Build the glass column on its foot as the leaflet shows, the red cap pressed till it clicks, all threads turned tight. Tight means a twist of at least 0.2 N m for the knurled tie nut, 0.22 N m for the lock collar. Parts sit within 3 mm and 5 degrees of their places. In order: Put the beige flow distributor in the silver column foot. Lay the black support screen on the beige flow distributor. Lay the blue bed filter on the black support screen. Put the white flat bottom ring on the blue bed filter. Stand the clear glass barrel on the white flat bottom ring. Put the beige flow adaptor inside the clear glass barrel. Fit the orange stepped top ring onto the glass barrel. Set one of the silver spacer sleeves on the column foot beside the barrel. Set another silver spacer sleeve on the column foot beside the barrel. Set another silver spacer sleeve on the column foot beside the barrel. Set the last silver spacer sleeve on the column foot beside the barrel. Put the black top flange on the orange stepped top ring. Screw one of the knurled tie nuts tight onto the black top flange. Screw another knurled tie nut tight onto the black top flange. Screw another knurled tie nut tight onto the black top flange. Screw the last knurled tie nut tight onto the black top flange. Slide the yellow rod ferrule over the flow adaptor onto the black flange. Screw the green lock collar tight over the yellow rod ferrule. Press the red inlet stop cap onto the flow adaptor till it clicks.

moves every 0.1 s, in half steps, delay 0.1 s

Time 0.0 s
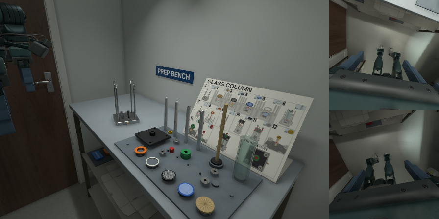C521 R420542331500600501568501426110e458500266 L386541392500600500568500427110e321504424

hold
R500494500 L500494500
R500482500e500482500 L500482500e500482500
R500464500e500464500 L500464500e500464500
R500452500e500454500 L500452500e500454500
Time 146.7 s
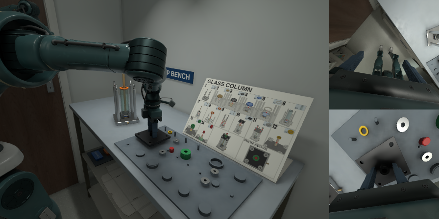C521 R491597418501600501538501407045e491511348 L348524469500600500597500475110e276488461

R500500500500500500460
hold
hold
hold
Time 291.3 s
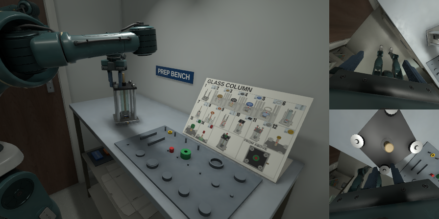C521 R441554460500600501600500500035e484500397 L348524469500600500597500475110e276488461

R500500500
R500500500500500500465
hold
R500500500
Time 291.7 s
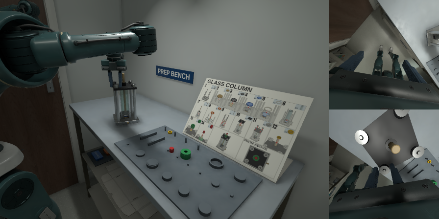C521 R441554460500600501600500506028e484499397 L348524469500600500597500475110e276488461

hold
R500500500500502500500
R500500500500538500500
R500500500500582500500
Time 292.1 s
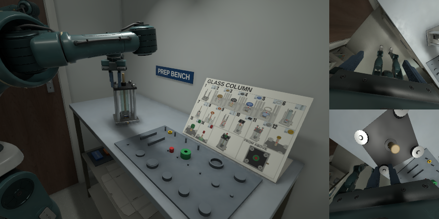C521 R442554460500600501600500503024e484499397 L348524469500600500597500475110e276488461

R498500500500608500500
R498500500500612500500e498494502
R498500500500614502500
R498500502500614502500
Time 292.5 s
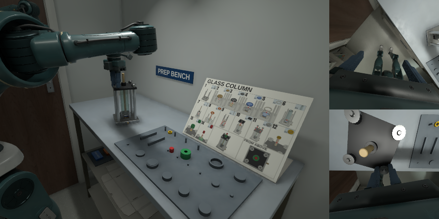C521 R442554460500600501574501433024e484499397 L348524469500600500597500475110e276488461

R498500502500614502500e498490500
R498500502500614500500
R498500502502614500500
R498500502502614500500
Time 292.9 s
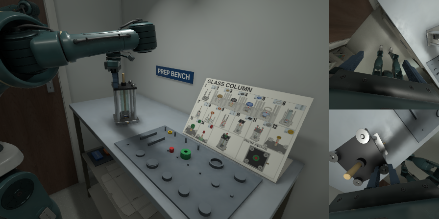C521 R442554460500600501500501400024e484497397 L348524469500600500597500475110e276488461

R498500502502614500500
R498500502502614500500e498490500
R498498502502614500500
R498498504502614500500
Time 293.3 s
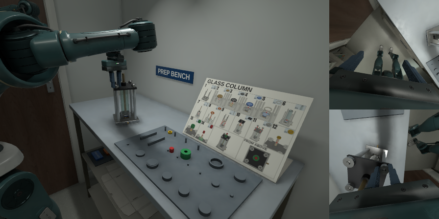C521 R442554460500600500426500432024e484497396 L348524469500600500597500475110e276488461

R498498504502614500500
R498498504502614500500e498490500
R498498504502616500500
R498498504502614500500
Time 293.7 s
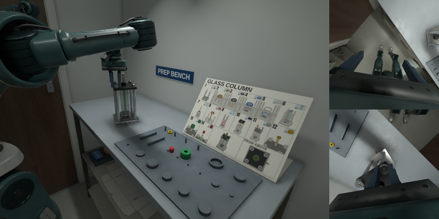C521 R442554460499600500400499509024e483496396 L348524469500600500597500475110e276488461

R498498504502614498500
R500498504500614498500e498488500
R500498504500614500500
R500498504500612500500
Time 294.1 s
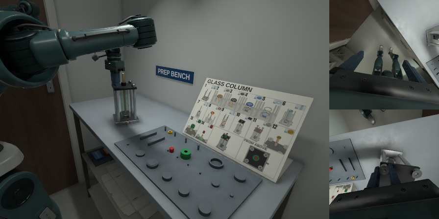C521 R441554460500600501439499579024e483494396 L348524469500600500597500475110e276488461

R500498502500590500500
R500498502500558500500
R500498502500538500500
R500498502500534500500
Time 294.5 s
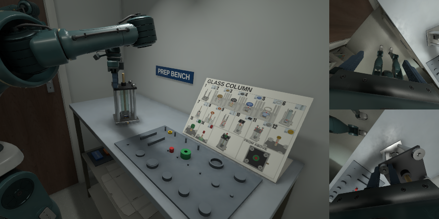C521 R441554460499600501491499600024e483493396 L348524469500600500597500475110e276488461

R500498502500524500500
hold
hold
R500498502500502500516
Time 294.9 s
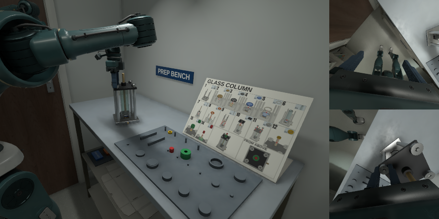C521 R441554460499600501503499600024e483493396 L348524469500600500597500475110e276488461

hold
hold
R500500500500502500500
hold
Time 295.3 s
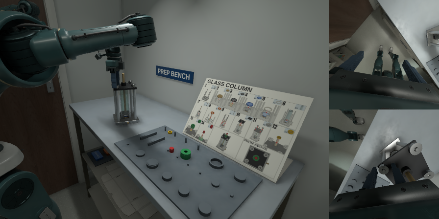C521 R441553460499600501504499600040e483493396 L348524469500600500597500475110e276488461

R500492500
R500482500
R504462498e498480494
R512448494
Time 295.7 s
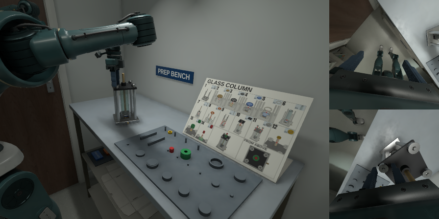C521 R441551460499600501504499600040e483493396 L348524469500600500597500475110e276488461

R538470485500504500500
R569508474500508500500
R591530465500510500500
R599530463500510500500
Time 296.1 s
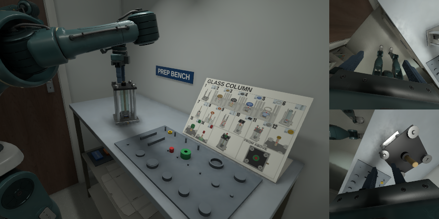C521 R452547456500600501508499600040e485492390 L348524469500600500597500475110e276488461

R593536465500510500500
R585552467500510498500
R581566469500510498500
R577572469500510500500
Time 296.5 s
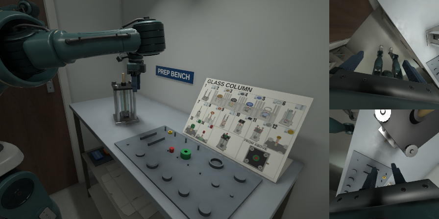C521 R471556449500600501515499599040e491498377 L348524469500600500597500475110e276488461

R575572472500510500500
R575574472500510500500
R575572472500510500500e501512476
R575572472500510500500e501510484
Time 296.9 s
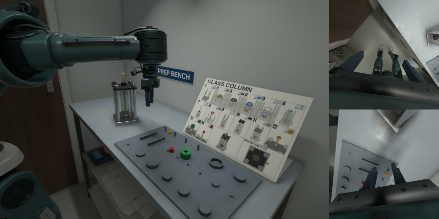C521 R487572443500600501523499597040e492505368 L348524469500600500597500475110e276488461

R575570474500510498500
R573572472500510498500
R565564474500510500500
R557554478500508500500
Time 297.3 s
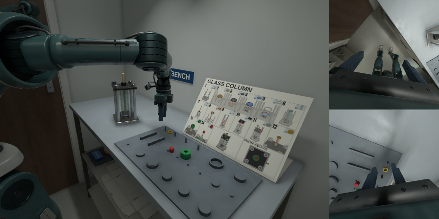C521 R503587437500600501530499595040e492507366 L348524469500600500597500475110e276489461

R542538485500506498500
R526524491
R512512496
hold
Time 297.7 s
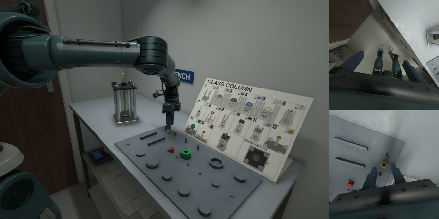C521 R511595434500600501533499594040e492510367 L348524469500600500597500475110e276489461

hold
R500506500
R500516500
R500528500
R500532500
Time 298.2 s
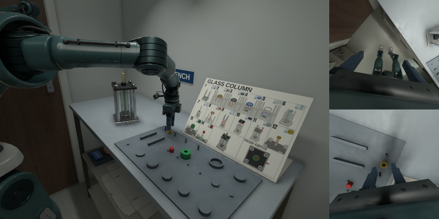C521 R511596434501600501533499594040e492510367 L348524469500600500597500475110e276489461

R500528500
R500520500
R500512500
hold
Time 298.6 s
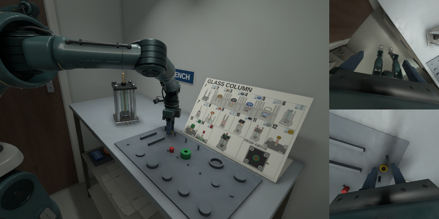C521 R511602434501600501533499594040e492512370 L348524469500600500597500475110e276489461

hold
R500498500500502500496
hold
R500500500500500500496
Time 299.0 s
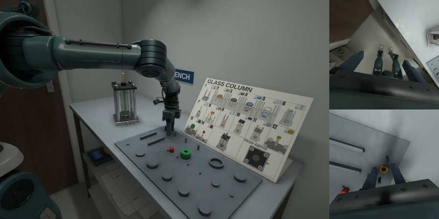C521 R511603434501600501534499594036e492512370 L348524469500600500597500475110e276489461

R500500500500500500496
hold
R500500500500500500496
hold
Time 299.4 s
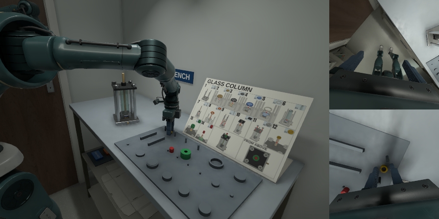C521 R511603434501600501534499594028e492512370 L348524469500600500597500475110e276489461

R500500500500500500496
hold
R500500500500500500496
hold
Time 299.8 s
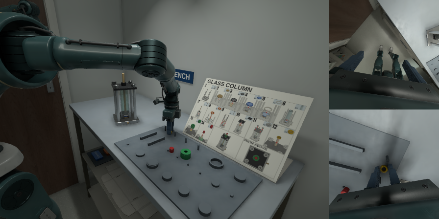C521 R511603434501600501534499594021e492512370 L348524469500600500597500475110e276489461

R500500500500500500496
hold
R500500500500500500496
hold
R500500500500500500505
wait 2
R500488500
R498474502
R494452504500498500500
